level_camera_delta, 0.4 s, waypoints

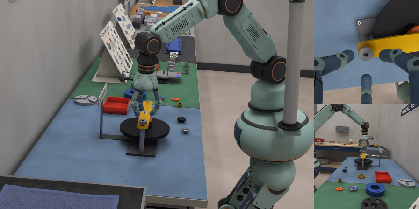R -13 614 1537, -1 100 0, 68 1 73, 44, tips 0 -30 147, 26 15 146, -26 15 147. Base. Camera 1648, 2 36 93, 100 -6 0

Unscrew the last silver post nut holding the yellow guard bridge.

R501531499500497500498t500501500i499499500m501500500
